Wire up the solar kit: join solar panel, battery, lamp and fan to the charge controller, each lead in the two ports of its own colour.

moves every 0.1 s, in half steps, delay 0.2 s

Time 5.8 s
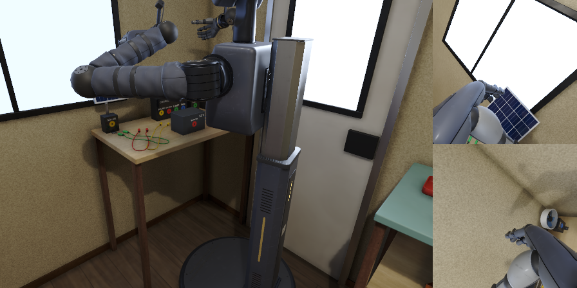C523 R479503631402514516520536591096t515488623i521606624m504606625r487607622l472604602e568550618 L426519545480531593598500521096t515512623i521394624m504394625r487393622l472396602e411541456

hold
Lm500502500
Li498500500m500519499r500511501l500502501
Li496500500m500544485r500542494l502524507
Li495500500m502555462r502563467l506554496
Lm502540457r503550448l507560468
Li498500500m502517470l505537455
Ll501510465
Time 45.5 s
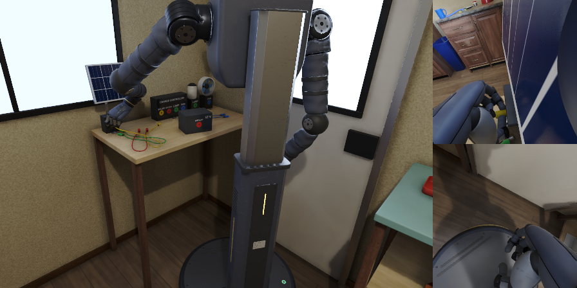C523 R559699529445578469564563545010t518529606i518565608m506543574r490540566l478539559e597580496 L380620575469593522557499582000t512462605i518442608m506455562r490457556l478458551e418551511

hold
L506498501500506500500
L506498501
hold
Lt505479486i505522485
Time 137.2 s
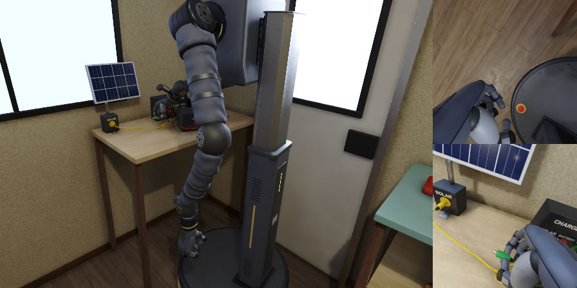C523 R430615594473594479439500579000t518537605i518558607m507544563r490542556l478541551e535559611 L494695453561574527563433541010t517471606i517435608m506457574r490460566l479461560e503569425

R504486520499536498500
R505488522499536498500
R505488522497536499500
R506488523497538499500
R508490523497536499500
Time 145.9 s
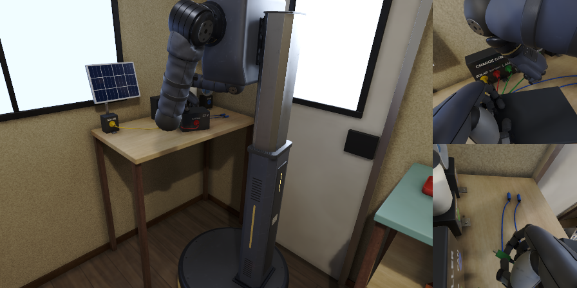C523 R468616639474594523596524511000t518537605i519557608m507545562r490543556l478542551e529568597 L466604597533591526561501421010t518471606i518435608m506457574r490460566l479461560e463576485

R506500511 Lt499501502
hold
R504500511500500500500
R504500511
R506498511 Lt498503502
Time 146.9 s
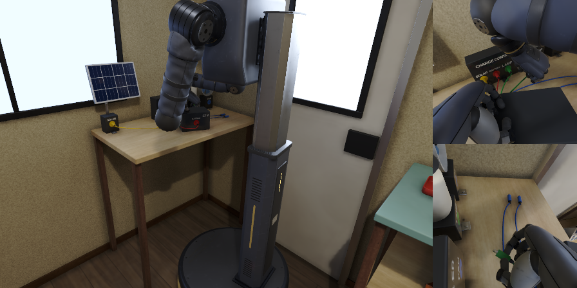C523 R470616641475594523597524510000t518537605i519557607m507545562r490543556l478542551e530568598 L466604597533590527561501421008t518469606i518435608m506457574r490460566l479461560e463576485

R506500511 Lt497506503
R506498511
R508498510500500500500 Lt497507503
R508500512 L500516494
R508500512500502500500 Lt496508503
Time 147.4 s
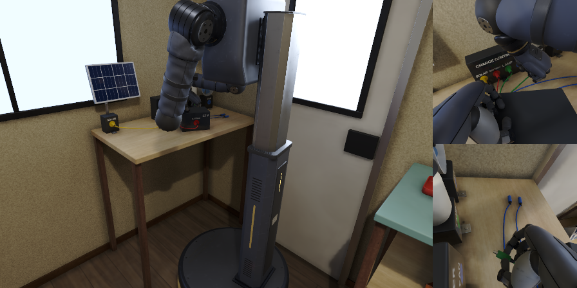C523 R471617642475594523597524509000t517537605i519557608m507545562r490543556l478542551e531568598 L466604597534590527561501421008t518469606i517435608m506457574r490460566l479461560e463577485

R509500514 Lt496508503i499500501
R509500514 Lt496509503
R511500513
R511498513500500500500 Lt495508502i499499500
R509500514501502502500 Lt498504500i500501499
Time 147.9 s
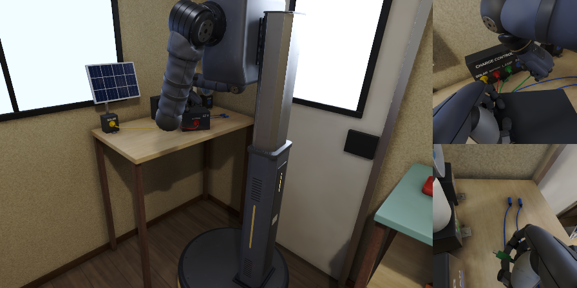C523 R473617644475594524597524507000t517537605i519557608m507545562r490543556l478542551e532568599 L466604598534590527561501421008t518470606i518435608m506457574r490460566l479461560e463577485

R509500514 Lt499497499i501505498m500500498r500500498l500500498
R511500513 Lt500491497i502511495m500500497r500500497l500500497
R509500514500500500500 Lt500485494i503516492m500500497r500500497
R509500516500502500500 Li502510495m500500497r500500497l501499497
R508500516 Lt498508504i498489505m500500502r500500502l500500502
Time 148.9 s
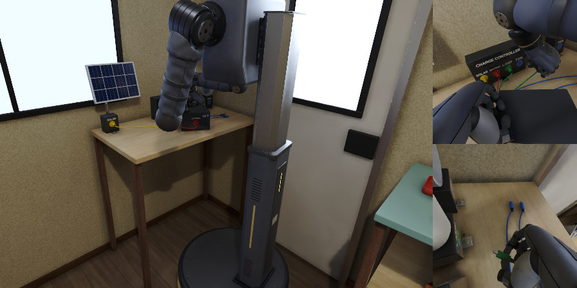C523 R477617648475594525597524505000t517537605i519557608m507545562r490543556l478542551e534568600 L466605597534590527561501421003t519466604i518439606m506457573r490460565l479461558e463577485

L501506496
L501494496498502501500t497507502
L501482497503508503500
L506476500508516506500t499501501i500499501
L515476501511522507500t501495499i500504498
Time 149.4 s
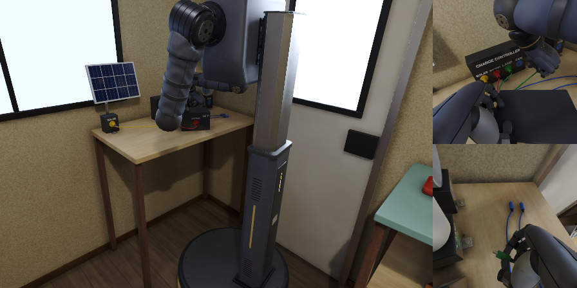C523 R477617649475594525597524505000t517537605i519557608m507545562r490543556l478542551e535568600 L466604597534591526561500421017t517476608i517431609m506457574r490460566l478461559e463577485

L520478502513526508500t502494499i501505498
L522480503513526508500t502495498i501504498
L520484502513524506500t501497499
L516486503510520505500
L511490501508514504500i500501500
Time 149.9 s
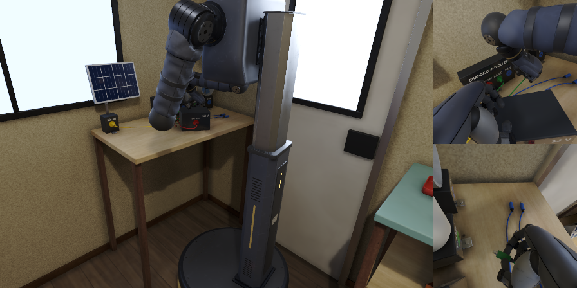C523 R477617649475594525597524505000t517537605i519557608m507545562r490543556l478542551e535568600 L469599597533590528546511412013t517473607i517433608m506457574r490460566l478461559e458575483

L507492502505508503500
L504496501503504501500
hold
L500500500
Rt505525482i506474479
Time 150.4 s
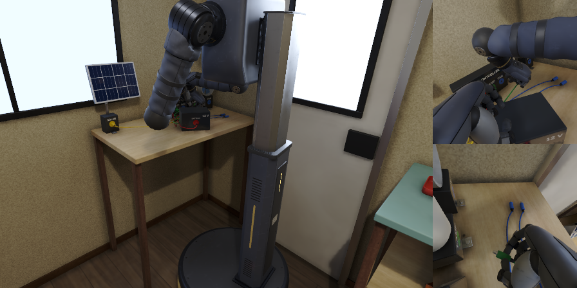C523 R477617649475594525597524505000t517537605i519557608m507545562r490543556l478542551e535568600 L473595598533589530533519408010t517471606i518435608m506457574r490460566l478461559e454574482

Lt500501502i499497502m500499501
Lt500512511i499485506m499497509r499500504l501500501
Lt500535515i497463508m498473534r498491529l501501515
Lt497554504i502450501m498436538r496456547l497480541
Lt496548492i505454492m499422520r496417533l492438538
Lt497531485i503473491m500444501r498427510l489417507
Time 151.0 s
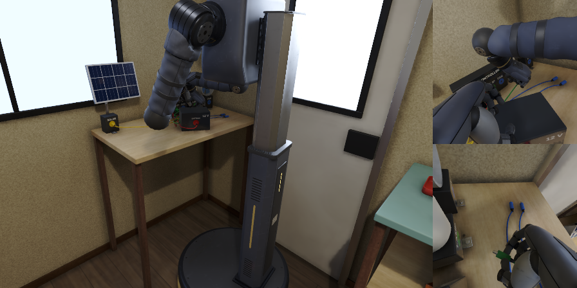C523 R477617649475594525597524505000t517537605i519557608m507545562r490543556l478542551e535568600 L473595598533589530533519408035t517485618i516417615m505452589r490460576l479462564e454574482

Lt500513489i503488494m500474493r501454490l491438484
Lm500490496r502482491l499475485
Lm500495497l502493493
L501504502t500492507i501510508m500508507r500508507l504505505
L502512506t500489509i500506504m500503502r500506505l502502502
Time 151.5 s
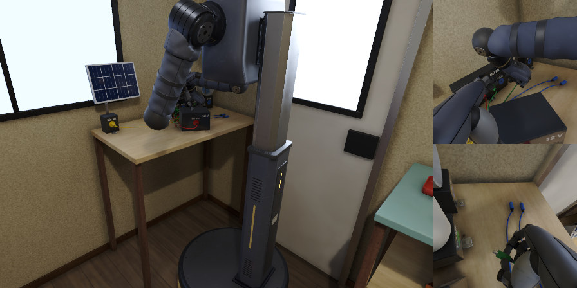C523 R477617649475594525597524505000t517537605i519557608m507545562r490543556l478542551e535568600 L473595598533589530533519408096t515536607i521370607m504372610r487372606l468379588e454574482

L504522511t500486509i500509505m500505502r500505505l501503503
L505530515t500499501i500504504m500504504r500504503l501503503
L505538515i500502503m500503504r500505504l501503503
L501542510t500504498i500502502m500503503l500503503
L499540504t500499500i500503501m500503502l500501501
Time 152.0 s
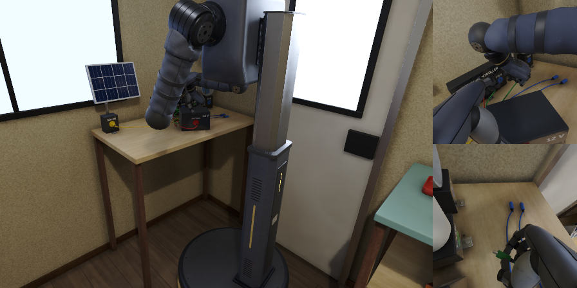C523 R477617649475594525597524505000t517537605i519557608m507545562r490543556l478542551e535568600 L473600600533589530533519407096t515524616i521379614m504377613r487377612l471382591e456574483

L500532500t500497502i500502501
L502520499t500486507i500509504m500505502
Lt500498501i500500501m500501500
Lt501489504i500504501m500503501
Lt500505498i500496499m500498500
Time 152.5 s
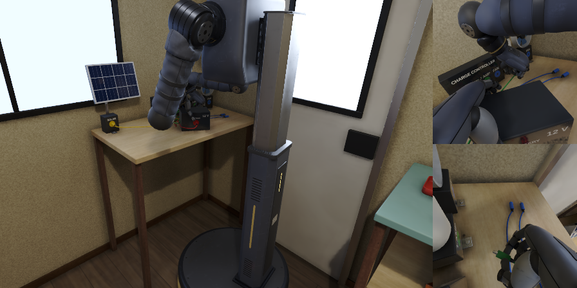C523 R477617649475594525597524505000t517537605i519557608m507545562r490543556l478542551e535568600 L473609601533589530533519407096t515523617i521384617m504382618r487381615l472384594e458575484

Lt500505498i500497499
Lt500502500i500501502m500503503r500505503l500504504
Lt500497502i500506504
Li500507504m500505503r500505503l500499500
Li500507504m500505503r500504503
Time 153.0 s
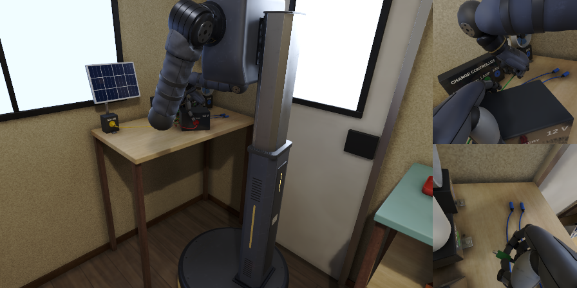C523 R477617649475594525597524505000t517537605i519557608m507545562r490543556l478542551e535568600 L473609601533589530533519408096t515522617i521383617m504382618r487382615l472384594e458575484

Li500506503m500505503r500499500
Lt500499501i500501501m500505503
Lt500496503i500501500m500506502r500499499
Lt500495503m500506501
Lt500494502m500505500
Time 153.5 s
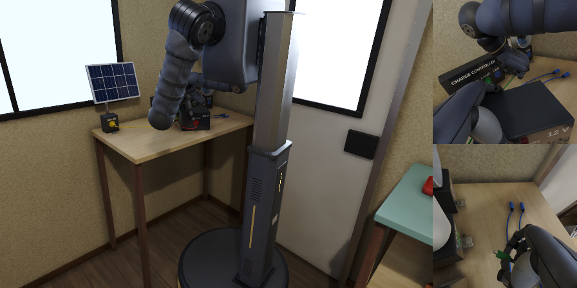C523 R477617649475594525597524505000t517537605i519557608m507545562r490543556l478542551e535568600 L473608601533589531533519408096t515518620i521389622m504391624r488385618l471386595e458575484

Li500504502m500501500r500501500l500501500
Lt501477505i499514505m500507501r500504502
Lt501456504i499526506m500513501r500507502l500502502
R501498502500500500500 Lt502441499i499535506m500518501r500507502l501511508
R501500502 Lm500519501r500507502
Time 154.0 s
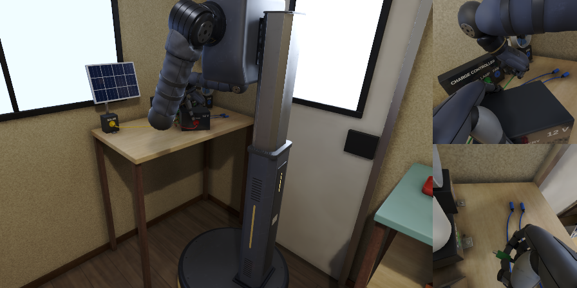C523 R477617649475594525597524505000t517537605i519557608m507545562r490543556l478542551e535568600 L473608601533589530533519408096t515512623i522390622m504396625r488386617l471387596e458575484

Li498533505r500505502l502509506
Ll503506504
Lm500519500
hold
hold
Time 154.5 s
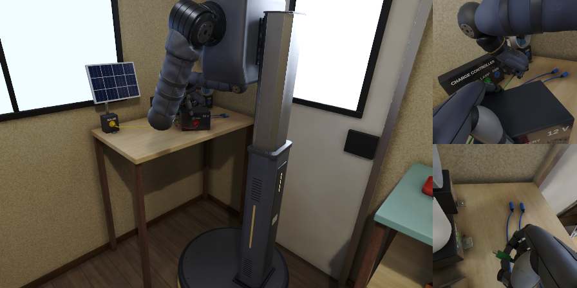C523 R477617649475594525597524505000t517537605i519557608m507545562r490543556l478542551e534567600 L474608601533589531532520407096t516508624i522392623m504396626r488389618l470391599e457575483

L495502504t500444497r500506502l504505503
R502502506 L493502504497494499500
R503502508 L489502504497492499500
R504502507 L486502503497490499500
R504502507 L482500502497490499500
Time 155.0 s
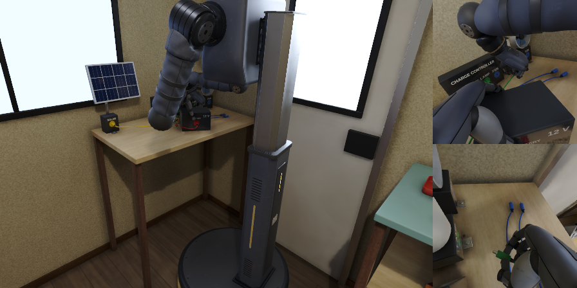C523 R477617649475594525597524505000t517537605i519557608m507545562r490543556l478542551e535568600 L474608600533589531533520408096t515509624i522393623m505397626r488389618l471391599e458575483

R505502509 L477500501497488499500l503504502
R503500509 L473500501499486498500
R503500509t506525482 L468500500499484498500
R503502509 L466500501498482501500t502440497i496530504m498515500r498504502l500506504
R501502510 L462500500498482501500e508504497
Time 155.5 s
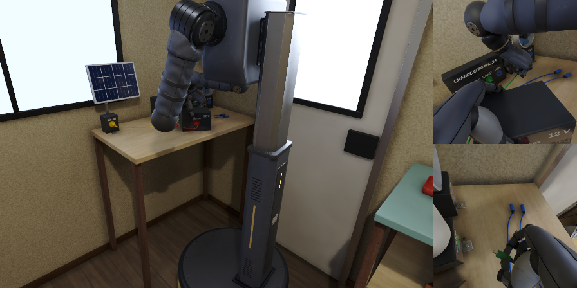C523 R479617650475594525597525505000t517537605i519557608m507545562r490543556l478542551e535567600 L474608600532589532537520409096t515510623i524394624m506398626r490389618l472392599e460576482

R501502510e508496510 L460500499499482498500
R501502510 L457500498499482498500
L456500496497482499500
R503500508 L456500496499482498500
L456500494499484498500
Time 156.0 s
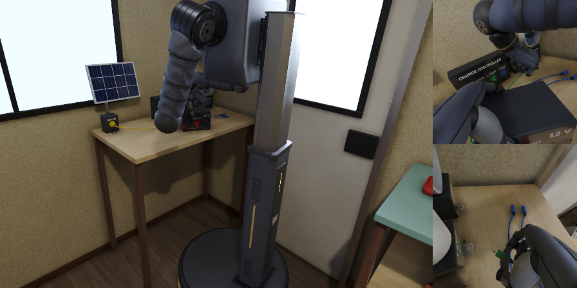C523 R480617651475594525597525505000t519537605i519557608m507545562r490543556l478542551e536567602 L473608600529589534543520412096t517510623i525394624m507397626r490388618l471395602e463577482

R500500506 L458500493499484498500
hold
R499500504
hold
hold
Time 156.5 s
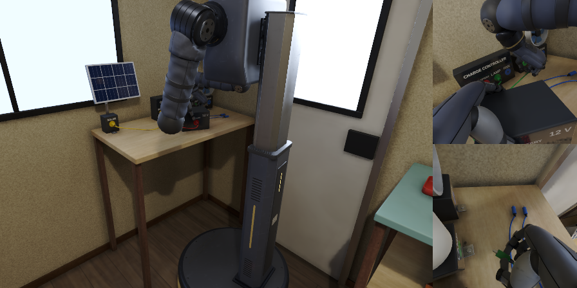C523 R480617652475594525597525505000t519537605i519557608m507545562r490543556l478542551e537567602 L471608600527589536548520414096t518510624i525394624m507397626r490388618l471395602e465578481

R499498503
hold
hold
hold
hold
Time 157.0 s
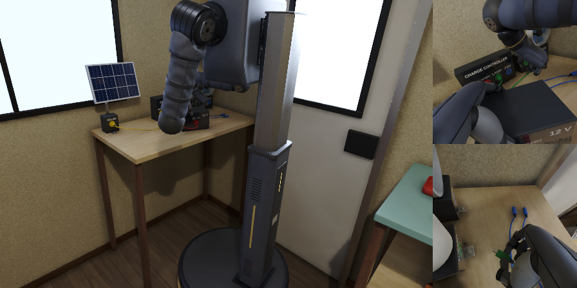C523 R481617652475594525597525505000t519537605i519557608m507545562r490543556l478542551e537567602 L471609600526589536549520415096t518510624i525393624m507397626r490388618l470395602e466578481

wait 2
R499500504
R502500506
R503502508
R504502511
R506500513
R507500515
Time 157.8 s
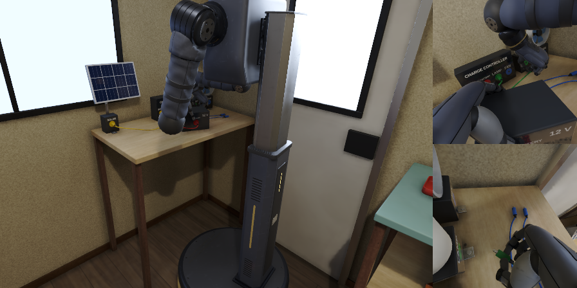C523 R481618653475594525597525505000t519537605i518557608m507545562r490543556l478542551e537567602 L471608600527589536548520415096t518510624i525393624m507397626r490388618l471396602e466578481

R509500516
R512500517
R513498519
R506500511
R505500509
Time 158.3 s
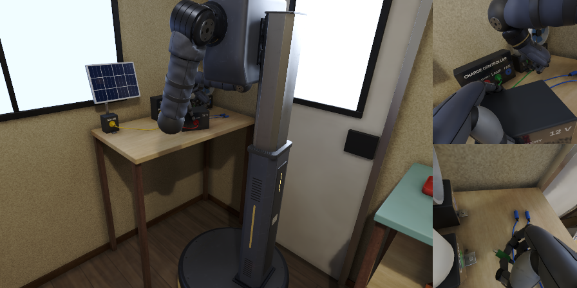C523 R483618655475594525597525505000t519537605i519557608m507545562r490543556l478542551e539567603 L471609600527589536548520414096t518509624i525393624m507397626r490388618l471396602e465578482

R505500509
R503500509
R504502511
R504502511
R506500513
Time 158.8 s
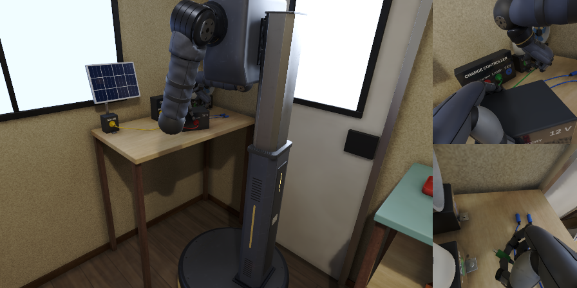C523 R486618658475594525597525505000t519537605i519557607m507545562r490543556l478542551e540566604 L471609600526589536549520415096t519510624i525393624m507397626r490388618l470396602e466578481

R509500514
R511500513
R511500515
R508502510
R506502511
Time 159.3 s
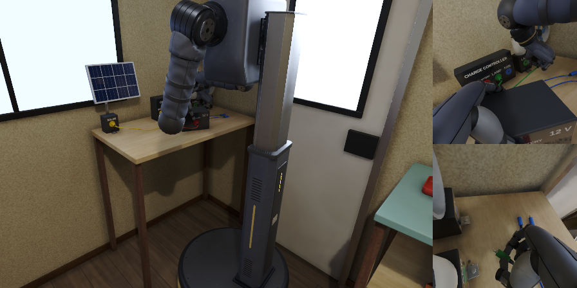C523 R488618660475594525597525505000t520537605i519557607m507545562r490543556l478542551e541566605 L471609600526589536548520415096t519510624i525393624m507397626r490388618l470396602e466578481

R506500511
R506500511 Lt500441496i495530504r498506502l502503502
R506500511t502525482
R506502513
R506500513
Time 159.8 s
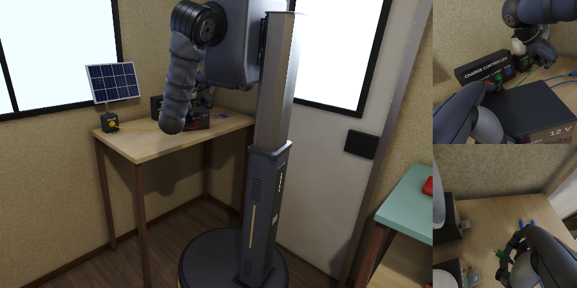C523 R490618662475594525597525505000t520537605i519557607m507545562r490543556l478542551e543565606 L471609600526589536548520415096t519509624i525394624m507397626r490389618l471396602e466578481

R506500513 Lt499441497l501502501
R506500513
R506500513
R506500513 Ll502501500
R508502512
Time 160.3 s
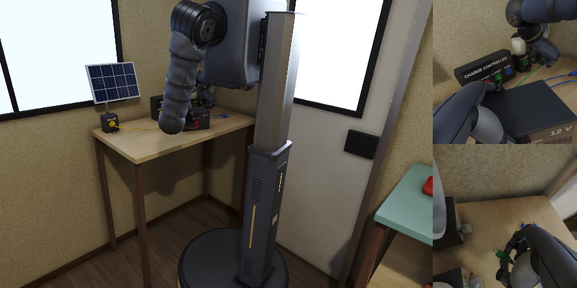C523 R492618665475594525597525505000t519537605i519557607m507545562r490543556l478542551e543565606 L471608600526589536548520415096t520510624i525394624m507397626r490390619l470396603e466578481

R508502512
R506500513 Ll501500500
R506500513
hold
hold
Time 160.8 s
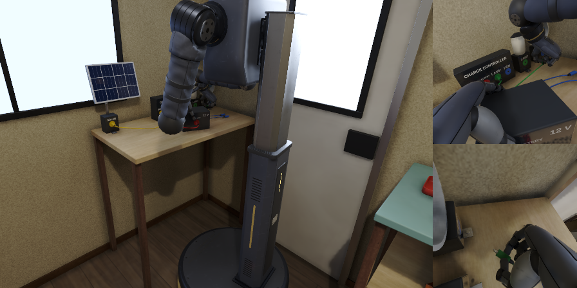C523 R494619667475594525597525505000t519537605i519557607m507545562r490543556l478542551e544564607 L471609600527589536548520415096t520509624i525393623m507397626r490389618l470395602e465578481

hold
hold
hold
hold
hold
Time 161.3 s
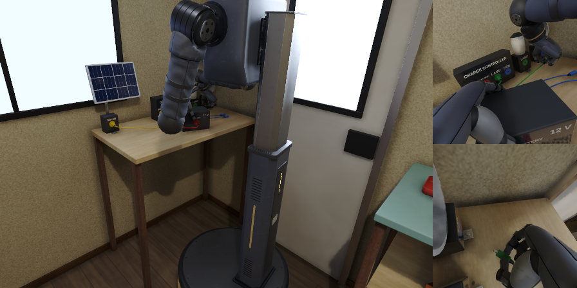C523 R494619667475594525597525505000t519537605i519557607m507545562r490543556l478542551e545564607 L471609600527589536548520414096t520509624i525393623m507396626r490389618l470395602e465578481

hold
R497498503503494497500
R494500500504486494500e513496506
R492500496506478494500
R492500494508474491500
R489500493508468491500
R487500492509466491500
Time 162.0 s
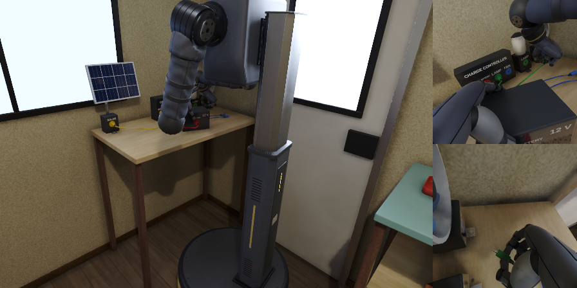C523 R494619667475594525597522514000t519537605i518557608m507545562r490543556l478542551e547564608 L471609600527589536548520415096t520509624i525393623m507396626r490389618l470395602e465578481

R486500490509464489500
R484500489509464489500
R484502489511464490500
R484502489511464490500
R484500491509466491500
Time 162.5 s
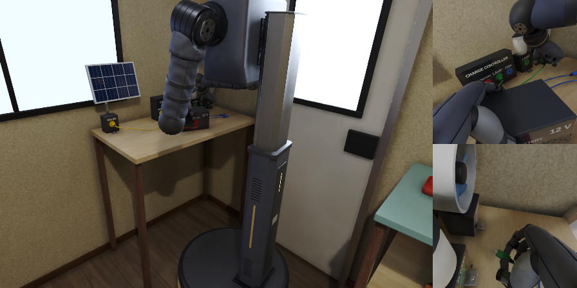C523 R492619665476594525590512541000t519537605i519557608m507545562r490543556l478542551e552564608 L470609600526589536549520415096t520509624i525393623m507397626r490389618l470395602e466578481

R484500491509466491500
R484502491508468491500e522488509
R487502492508470491500
R488502496506476494500
R490504495504484494500
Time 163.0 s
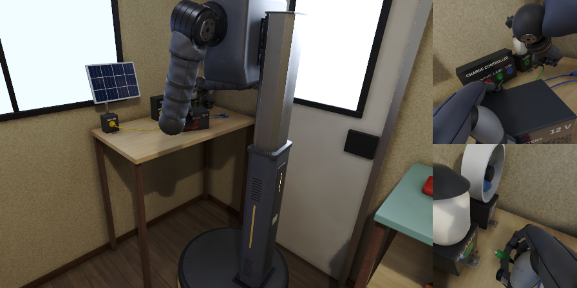C523 R489619662476593526573500568000t519537605i519557608m507545562r490543556l478542551e558563609 L470609599526589536549520415096t520509624i525393623m507397626r489389618l470395602e466578481

R491502499503492497500
hold
hold
hold
hold
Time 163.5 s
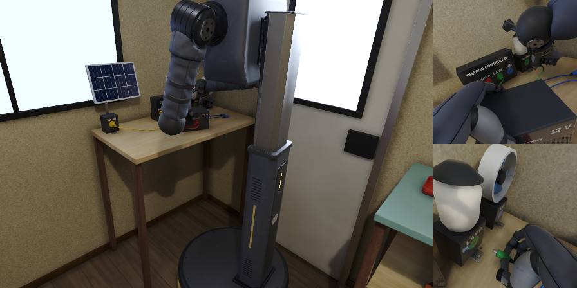C523 R487619661475593527562494579000t519537605i519557608m507545562r490543556l478542551e560562610 L470609599526589536549520415096t520509624i525393623m507397626r489389618l470395602e466578480

hold
R490504501
R489504504
R491504503
hold
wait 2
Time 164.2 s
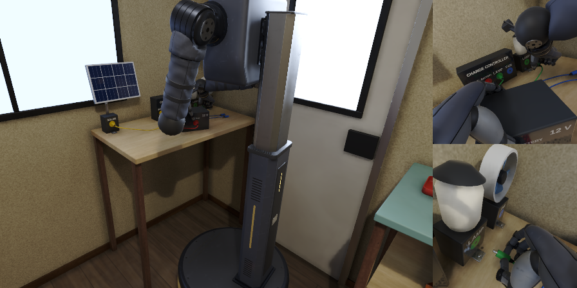C523 R487619662475593527562494578000t518537605i519557608m507545562r490543556l478542551e559562610 L470609599526589536549520415096t520509624i525393623m507397626r489389618l470395602e466578480

R488506508492502496500
R481506513487506492500
R477506518484510489500
R475508521482512489500
R474506523485510492500
R473502522492504494500
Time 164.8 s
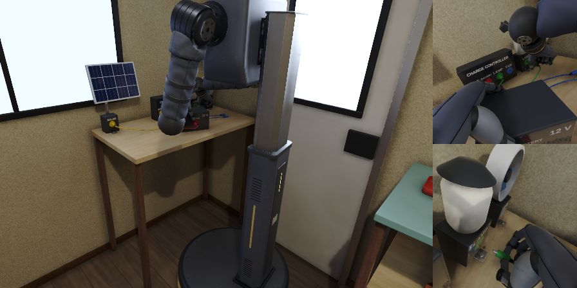C523 R485619663479595522564496577000t518537605i519557608m507545562r490543556l478542551e553562611 L470608598526589536549520415096t519510624i525394623m507397626r489389618l470395602e466578480

R480502517
R485504513499500498500
R487504511
R486504509
R488502508
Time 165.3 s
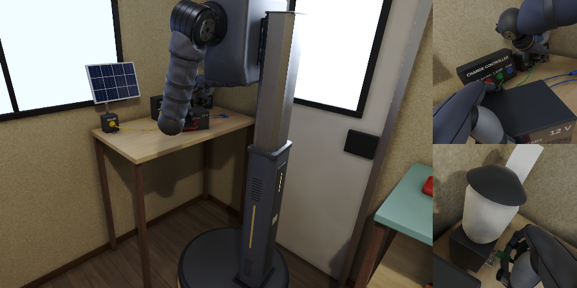C523 R481620667485598514568500573000t518537605i519557608m507545562r490543556l478542551e543560612 L470608598526589536549520415096t519510624i525394623m507397626r489389618l470395602e466578480

R486504509
Rt502525483i506474478
hold
R489504506
hold
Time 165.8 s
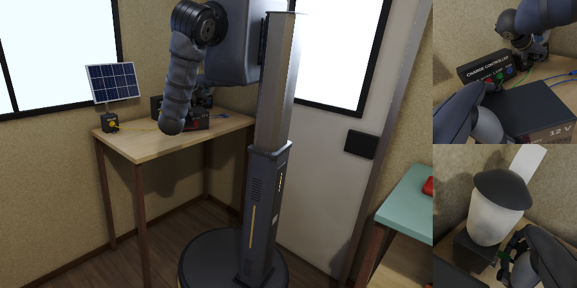C523 R480620668485598514568499573000t518537605i519557608m507545562r490543556l478542551e542560612 L470608598526589536549520415096t519510624i525394623m507397626r489389618l470395602e466578480

R487504504
R483504506500508500500
R477504508500516500500
R474502511500518500500
R473502513498520501500
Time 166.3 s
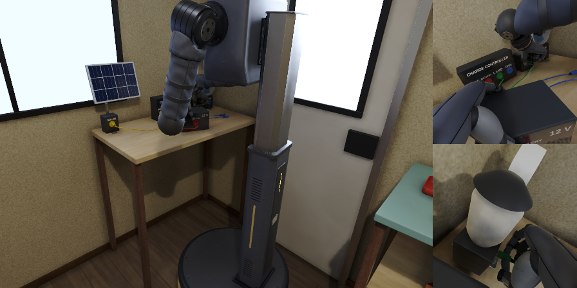C523 R479620668486598515570499571000t516537605i519558608m507545562r490543556l478542551e540560611 L470608598527589536549520415096t519510624i525394623m507397626r489389618l470395602e465578480

R472502516500520500500
R470502516500518500500t507523484
R473502513500510500500t509524483i506474480
hold
hold
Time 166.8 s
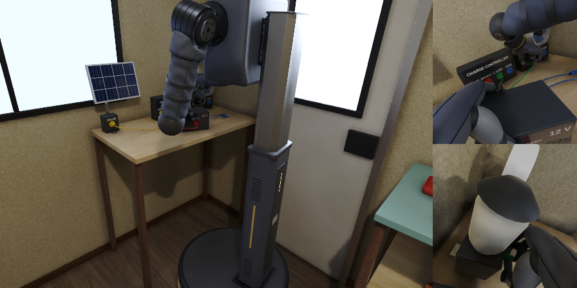C523 R478620669489598517582499557000t512538604i519558608m507545562r490543556l478542551e531559610 L470608598527589536549520415096t518510624i524394623m506397626r489389618l470395602e465578480

hold
R485502505500488500500
R490502501500476500500
R495502497498474501500e544504511
R497504497498476501500
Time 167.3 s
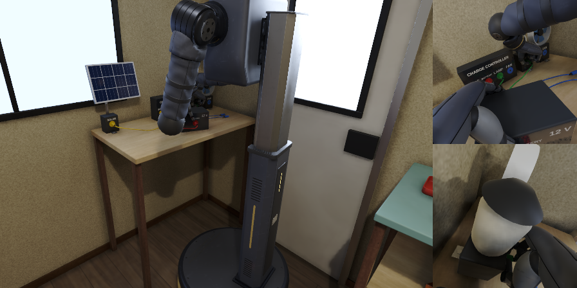C523 R477620670489598517582499558000t512539605i519558608m507545562r490543556l478542551e531559610 L470608598527589536549520415096t518510624i524394624m506397626r489389618l470395602e465578480

R495504497
R495504497499494498500
R493504498
hold
Rt504519487i505479486 L472500509t499455501i497522504m498511500r499503501
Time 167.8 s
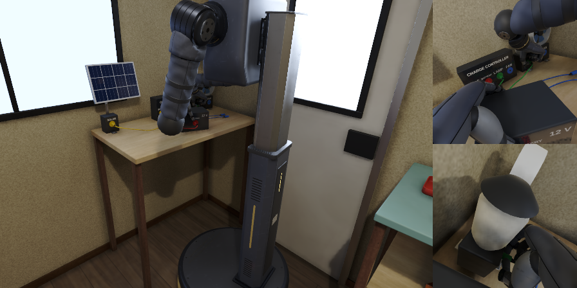C523 R478619669485598515572500570000t516538605i519558608m507545562r490543556l478542551e538559612 L470608598527589536549520415096t518510623i524394624m506397626r489389618l470395602e465578480

R494504500t501507496i501492496 L479500507500496500500t500485503i499507502m499504500r500501501l501500500
Rt500499500i500501500 L487498504t500501500i500499500m500499500r500499500l500499499
R494504500t500498500i500502500 L494498502499498498500t500501500i500497499m500497500r500498498l500497498
Rt500497500i500502499 L502498499499500498500t500501500i499497498m500496499r500497497l500496497
Rt501496501i500503500 L504498499t500499500i499496497m500495498r500495497l500495497
R499500498t501494501i499505500m500499505r500499502l501498502 L502496499t499508495i498486490m499488493r499487491l500489491
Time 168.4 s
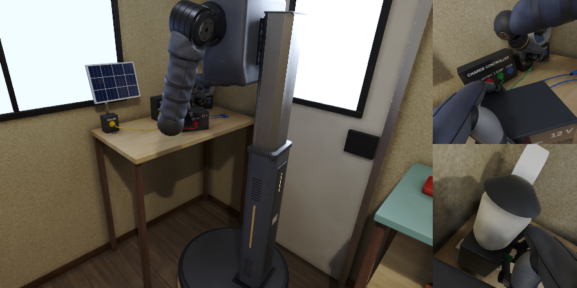C523 R477620670486598515572500570002t515536605i518561608m507545562r490543556l478542551e538559612 L470608598526589536549520415096t518516622i525392623m506396626r490388617l470393600e466579480

R503488497m500498507r500498506l500499503 L500496500t497514490i498485489m498487492r499489493l501490491
R508476493t501497500m500499508r500500505l500499504 L500494500t499511492i498491494m498490494r498492494l501494494
R515462487i500500499m500500506r500499503l500499503 L500482500t497503497i498499500r499499500l502499500
R519454481m500500505r500500502l501498504 L500464500t499498501i499503503r499502503
R525450475i500499500r500500502 L500444500r500505504
